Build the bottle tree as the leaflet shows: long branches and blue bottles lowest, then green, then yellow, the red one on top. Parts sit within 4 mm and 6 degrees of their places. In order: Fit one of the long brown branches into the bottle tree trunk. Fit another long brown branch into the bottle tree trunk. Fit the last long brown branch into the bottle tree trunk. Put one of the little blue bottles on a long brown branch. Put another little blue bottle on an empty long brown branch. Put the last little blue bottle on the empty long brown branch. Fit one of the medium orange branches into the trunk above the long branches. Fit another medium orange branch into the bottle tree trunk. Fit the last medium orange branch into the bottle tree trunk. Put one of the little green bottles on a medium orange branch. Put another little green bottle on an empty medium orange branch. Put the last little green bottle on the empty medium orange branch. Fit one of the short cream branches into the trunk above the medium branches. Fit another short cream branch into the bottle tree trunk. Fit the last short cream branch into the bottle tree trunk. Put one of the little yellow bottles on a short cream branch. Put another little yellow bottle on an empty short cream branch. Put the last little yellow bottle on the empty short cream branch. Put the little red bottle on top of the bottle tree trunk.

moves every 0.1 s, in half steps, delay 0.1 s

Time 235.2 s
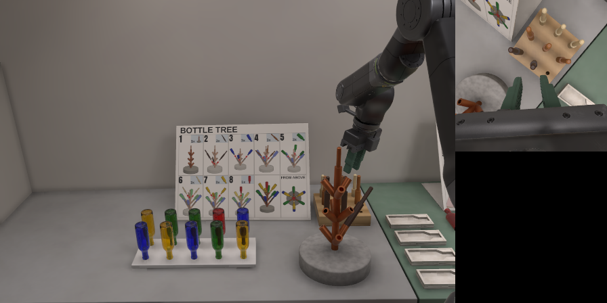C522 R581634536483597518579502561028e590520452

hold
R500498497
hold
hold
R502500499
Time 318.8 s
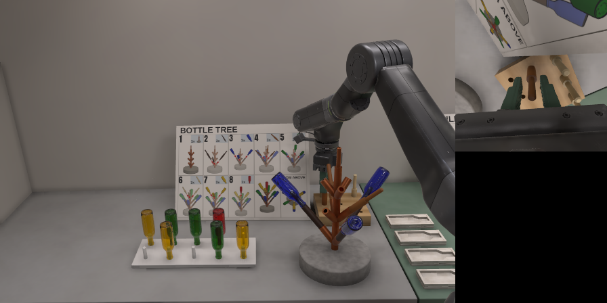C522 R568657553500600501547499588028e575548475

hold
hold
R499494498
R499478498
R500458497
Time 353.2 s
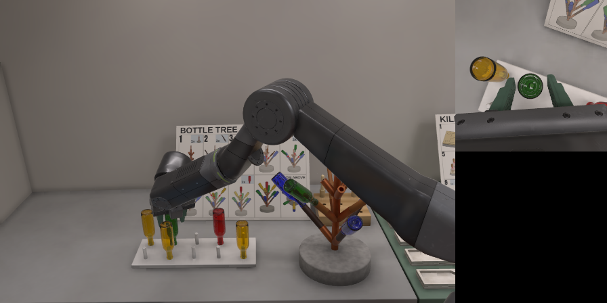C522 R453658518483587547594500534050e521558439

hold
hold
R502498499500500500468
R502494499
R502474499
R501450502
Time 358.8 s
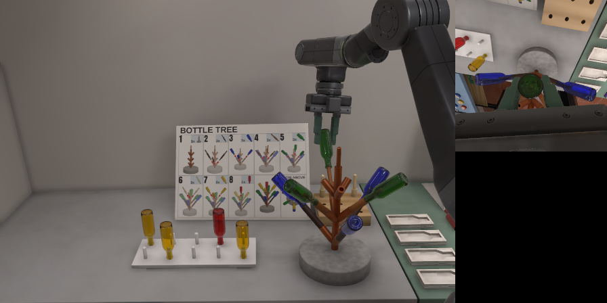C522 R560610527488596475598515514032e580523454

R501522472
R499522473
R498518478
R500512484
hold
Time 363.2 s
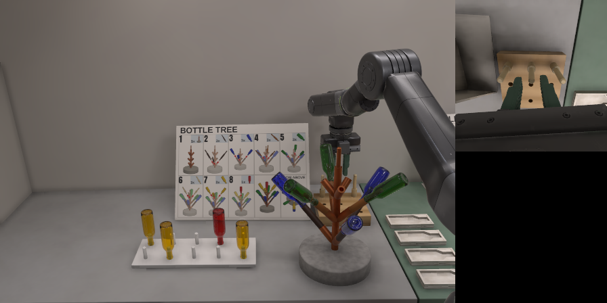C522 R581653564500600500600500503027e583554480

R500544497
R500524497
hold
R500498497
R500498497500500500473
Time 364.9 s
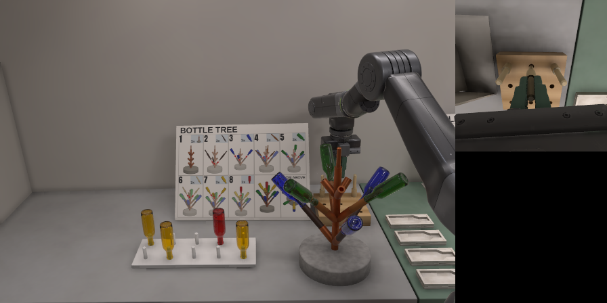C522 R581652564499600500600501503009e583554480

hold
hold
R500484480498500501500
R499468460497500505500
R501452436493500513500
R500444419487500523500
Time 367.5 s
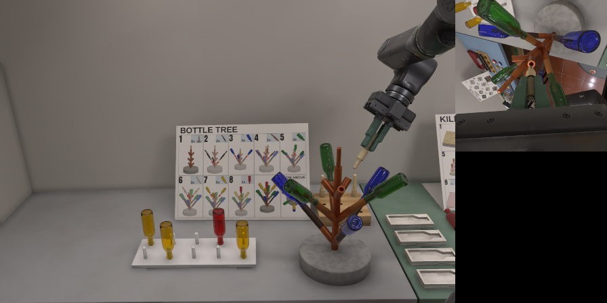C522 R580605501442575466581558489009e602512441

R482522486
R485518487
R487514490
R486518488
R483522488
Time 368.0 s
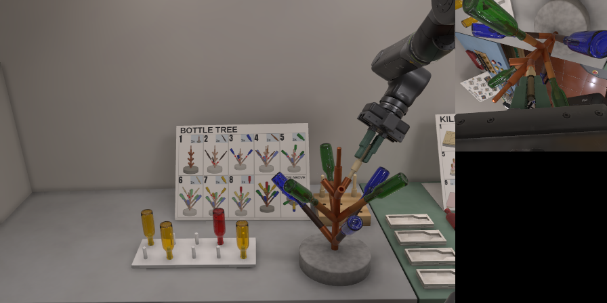C522 R576610498442574466581558489010e600513442

R483518488
R487514490
hold
hold
R499498498
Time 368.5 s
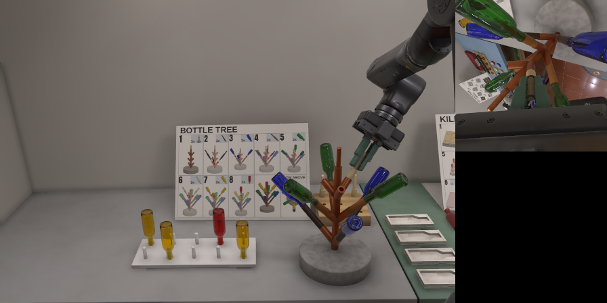C522 R573614496442574466581558489010e599513443

hold
hold
hold
R500500497500500500518
hold
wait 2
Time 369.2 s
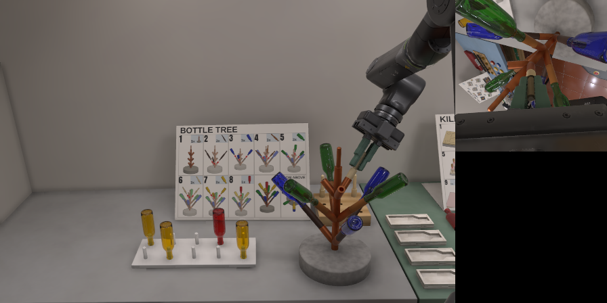C522 R573614497442574466581558489010e599513443

hold
hold
R500496497
R511484504501500502500
R525466513
R535454519
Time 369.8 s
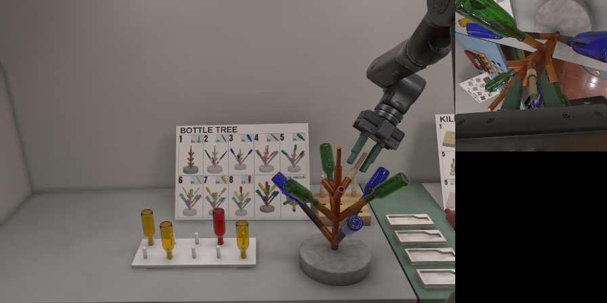C522 R573613497442574466581558489028e599513443

R538454519
R531478529502500496500
R520512542505498493500
R515542562512494486500
R519560579518492478500
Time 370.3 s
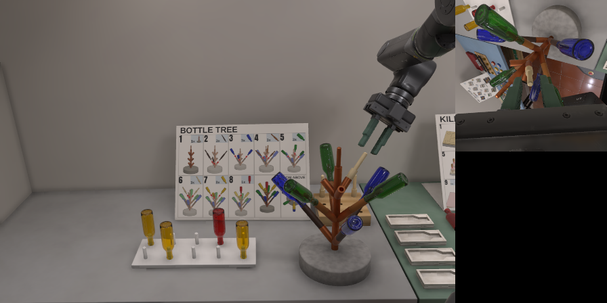C522 R582607505444576467582557491028e602514445

R519566589525490473500
R517566593526490472500
R518564595525490470500
R518564595524490469500
R518562595524488469500
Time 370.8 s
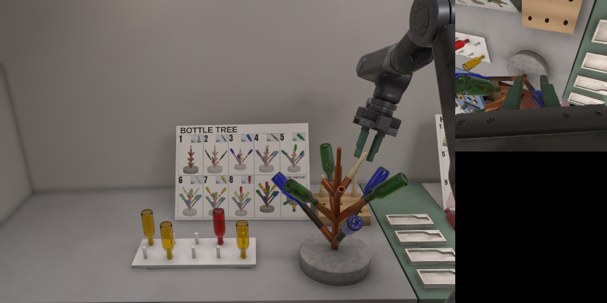C522 R587624529466592479593536507028e598525460

R520560596524488469500
R520558596522488470500
R518558595521488468500
R513550579517492476500
R508538559510496487500
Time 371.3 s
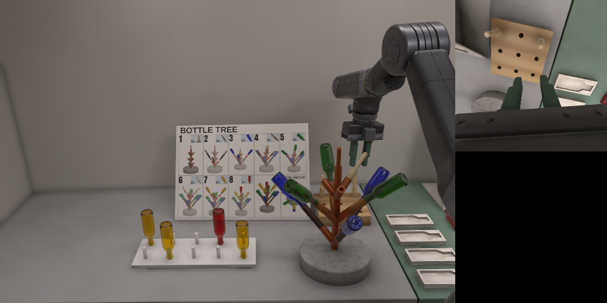C522 R592640555494600495597507522028e591542474

R505520532
hold
hold
R500498497
hold
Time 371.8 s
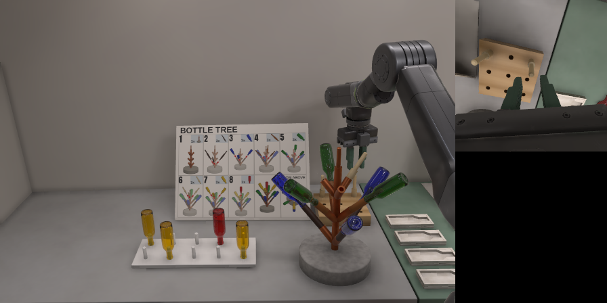C522 R593645563500600499597500524028e589549479

hold
R500498500
hold
hold
hold
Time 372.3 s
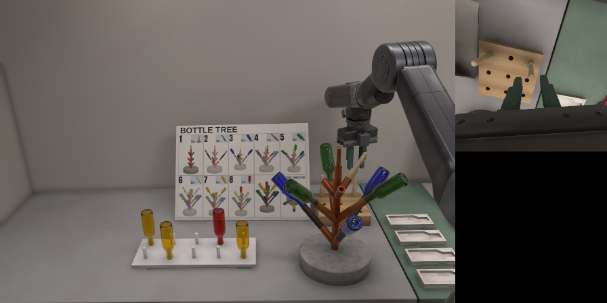C522 R593646564500600499597500524028e589550479

R501518494502500499500
R501538494
R499552496
R500554497501500502500
R500552497
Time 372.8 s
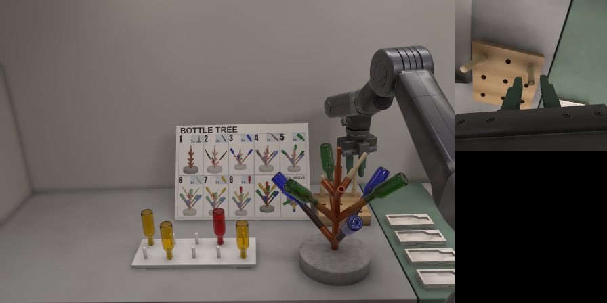C522 R593654564500600500597500524028e589553481

R500542497
R499522498
R499506496
R500498497
R500498497502500499473
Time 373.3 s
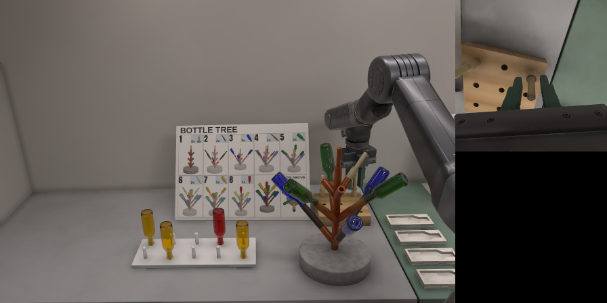C522 R593662563500600500597500524028e589557483

hold
R499496498500500500500
hold
R500498497
hold
R500494497
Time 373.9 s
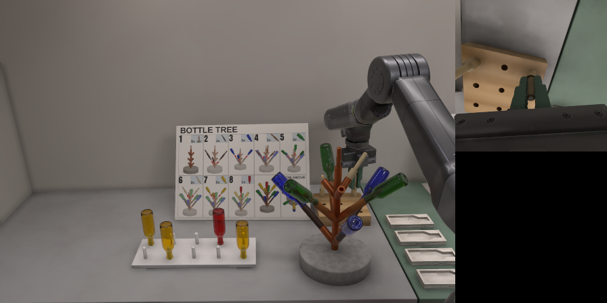C522 R593662563500600500597500524009e589557483

R500476497
R500458497
R500448497
R500450497
R499468498
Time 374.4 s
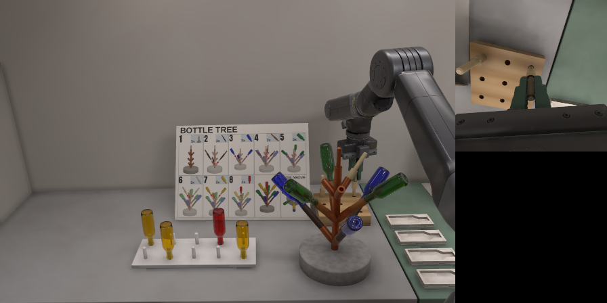C522 R593654563500600501597500524009e589553481

hold
hold
R500498497
hold
hold
R500496497
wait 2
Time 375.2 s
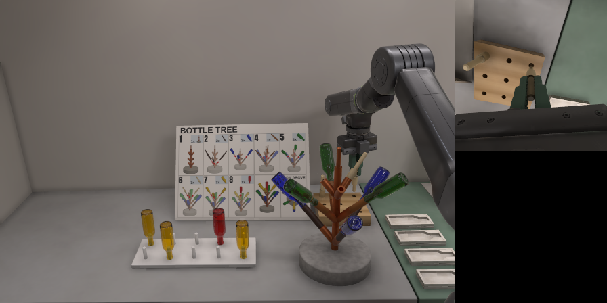C522 R593651563500600500597500524009e589551480

hold
R499474486
R499448473503498500500
R498424456507494499500
R498414446512490499500
R496406440517486499500
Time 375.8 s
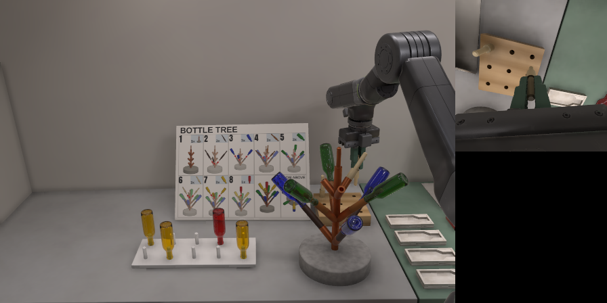C522 R593642559500600503597499526009e589542474

R494408437522482498500
R493412432523480497500
R490414432522482496500
R489416430522482496500
R488420426522482496500
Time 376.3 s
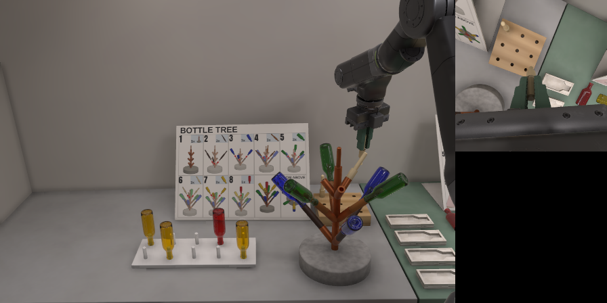C522 R591618542500597522591491540009e591517447

R485422423523482494500
R483426420522482493500
R480430416522482493500
R477436416522482493500
R474442411523484490500
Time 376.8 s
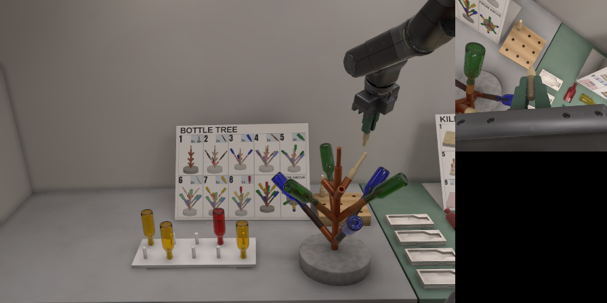C522 R587598521500591543583476551009e594502415

R471450408523484490500
R466460405523484490500
R463472404523484490500
R459486405518486491500
R456502405515490493500
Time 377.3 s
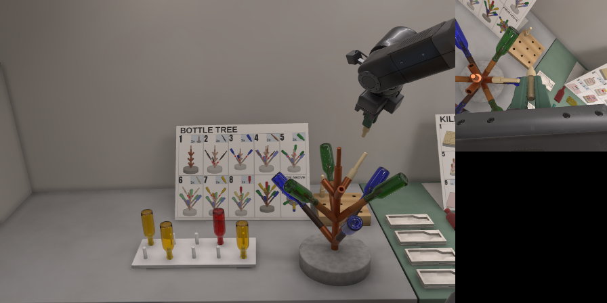C522 R579586497500579561571457555009e605498384

R453520407509494495500
R449538413
R450556423
R451566434
R461564454
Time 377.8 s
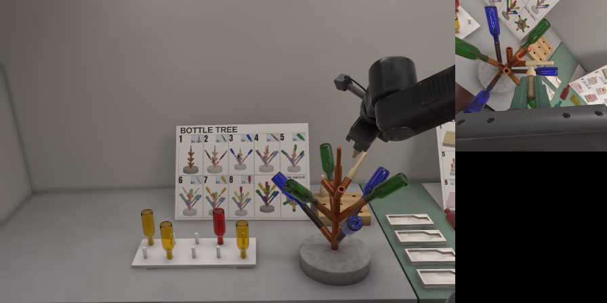C522 R568591474500574567567450555009e615499376

R472552474
R485530491
R496512498500500500500
hold
hold
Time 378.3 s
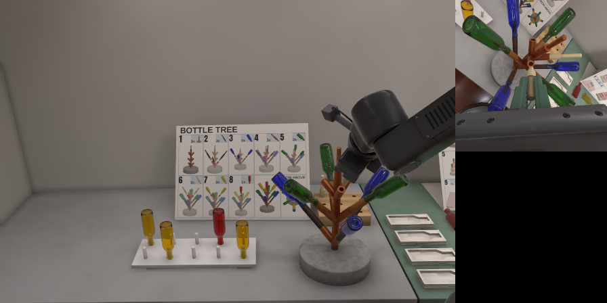C522 R561603465500574567567450555009e610498382

hold
hold
R500500503
R498500504
R498500504
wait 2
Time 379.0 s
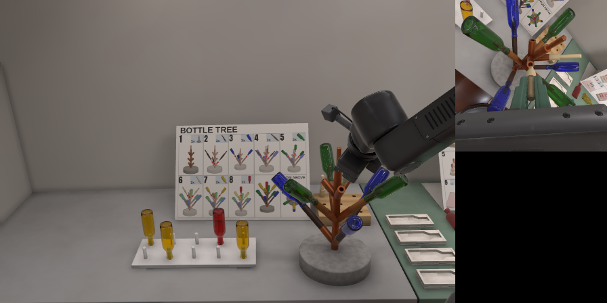C522 R560603466500574567567450555009e609498383

R501512507500498500504
R501524514
R500528520
R500524520
R501520517
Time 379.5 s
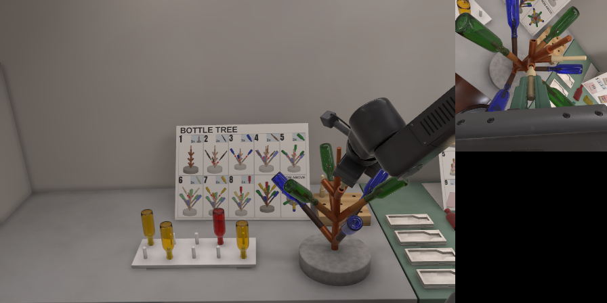C522 R560607469499574567566450556010e604498386

R501518514
R500520516
R499522518
R499520518
R501514514
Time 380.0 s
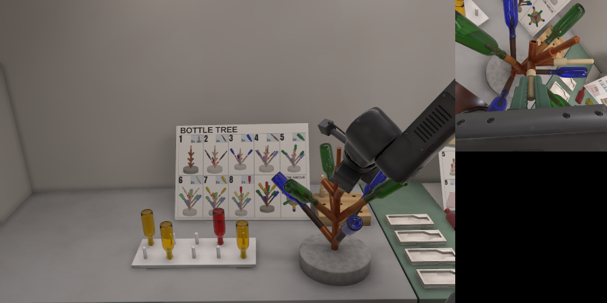C522 R561614474500574567566450556010e597498393

R501508507
hold
hold
R498500501
hold
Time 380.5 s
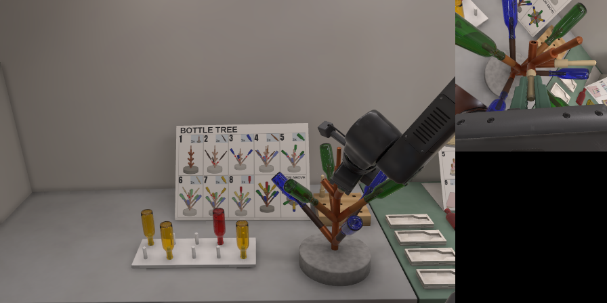C522 R561615475499574567566450556010e596498396

hold
hold
R500500500
hold
hold
hold
R500500500500500500518
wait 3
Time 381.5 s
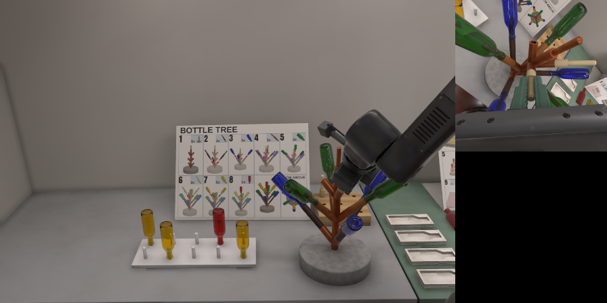C522 R561615475499574567566450556015e596498396

hold
R500488490
R499468473
R499454460
R500448457
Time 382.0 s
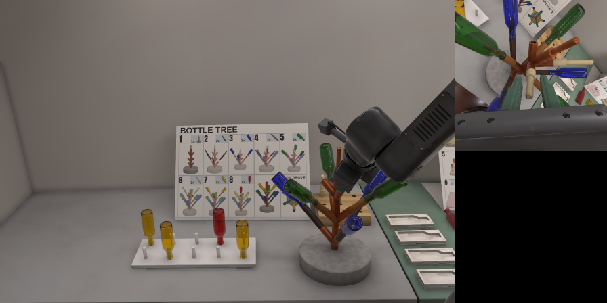C522 R560612473499574567566450556028e599498392

R498448481
R494446518
R488444555498500501500
R486440579495498504500
R487444594494498505500
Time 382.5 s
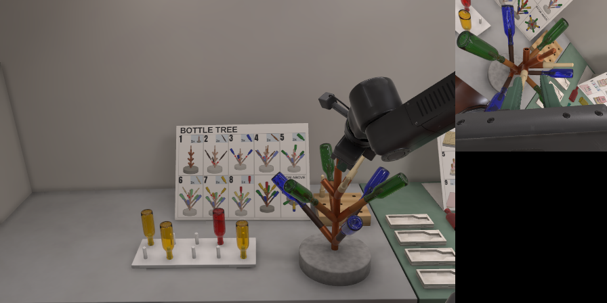C522 R559597473499575567566451556028e609498382

R492452600492496509500
R496466605490496510500
R501478608490496510500
R505496610492496509500
R509512609490496510500
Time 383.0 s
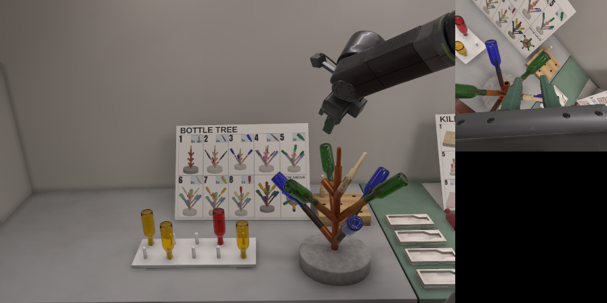C522 R557586500490580560568462563028e599498392

R514528606490496510500
R520540601490494510500
R524552593490494510500
R525562584490496510500
R525572577490496510500
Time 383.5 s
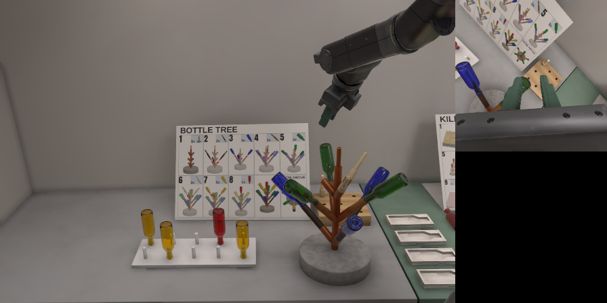C522 R561595528480584551568475569028e590503418

R525578572490496510500
R526582566489496509500
R527586560489496509500
R526590553490496510500
R525592549490496510500
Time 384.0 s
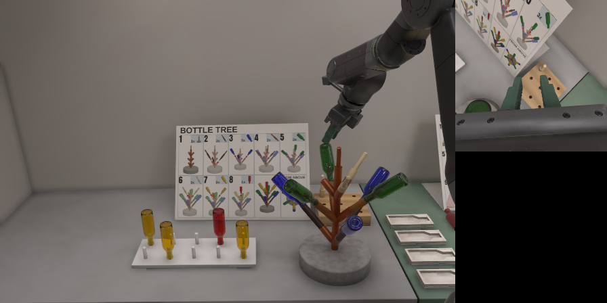C522 R568616547470586541567488573028e589515445

R522594544489496509500
R519598541491496507500
R510586533495496507500
R503568523
R497540512
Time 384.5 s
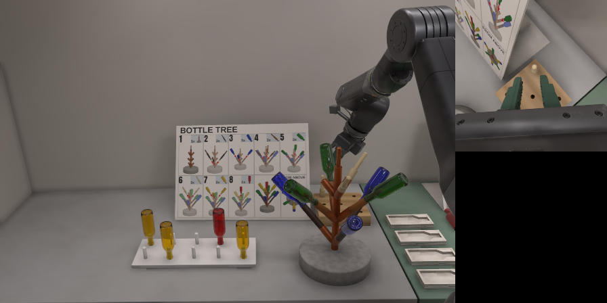C522 R573642560462587532564500576028e591533467

R498514504
hold
hold
hold
R500498497
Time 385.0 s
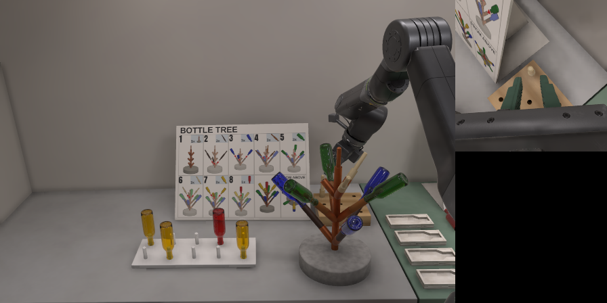C522 R573647562462587532564500577028e591537470

hold
R501496494
hold
R501496494
hold
R500498497
R499500498
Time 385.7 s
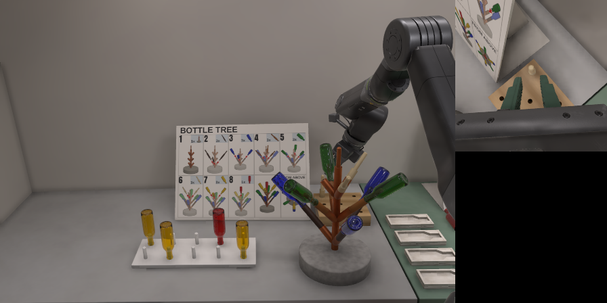C522 R573647561462587532564500577028e591537470

R494514505
R487530510
R483542514
R480546516
R478544514
